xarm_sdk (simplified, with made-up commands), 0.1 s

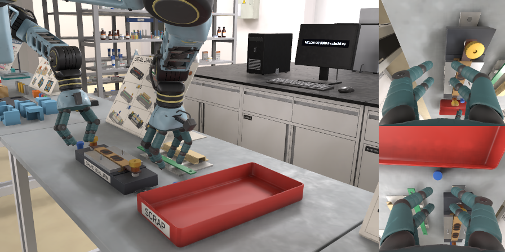R 402 -185 932, 1 12 -99, -100 2 -1, 33, tips 18 -24 131, 19 25 131, -19 23 131, -19 -23 131. L 297 80 934, -1 -25 -97, 100 -1 -1, 33, tips 18 25 131, 19 -24 131, -19 -24 131, -19 24 131. Base. Camera -53 -843 1232, 60 75 -27, 78 -62 0
right.set_servo_cartesian([402.4, -185.4, 931.7, -179.5, 7.0, -91.0])
right.set_gripper_position(249)
right.move_thumb(18.4, -24.1, 130.8)
right.move_index(18.6, 24.8, 130.7)
right.move_middle(-18.6, 23.5, 130.8)
right.move_ring(-18.6, -23.5, 130.8)
left.set_servo_cartesian([297.3, 79.6, 933.5, -179.7, 14.7, 89.8])
left.set_gripper_position(251)
left.move_thumb(18.3, 24.7, 131.1)
left.move_index(18.6, -24.5, 131.1)
left.move_middle(-18.6, -23.7, 131.0)
left.move_ring(-18.6, 23.9, 130.8)
base.move(0.0, 0.0, 0.0)

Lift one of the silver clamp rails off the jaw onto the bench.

right.set_servo_cartesian([361.4, -143.2, 943.3, -179.6, 10.6, -90.5])
right.move_thumb(18.4, -23.9, 130.8)
right.move_index(18.6, 24.5, 130.8)
right.move_middle(-18.6, 23.7, 130.4)
right.move_ring(-18.6, -23.7, 130.4)
left.set_servo_cartesian([297.4, 72.2, 922.2, -179.8, 14.9, 89.8])
left.set_gripper_position(248)
left.move_thumb(18.3, 25.3, 131.3)
left.move_index(18.6, -25.2, 131.3)
left.move_middle(-18.6, -24.1, 131.1)
left.move_ring(-18.6, 23.7, 131.0)
base.move(0.1, 0.1, 0.0)
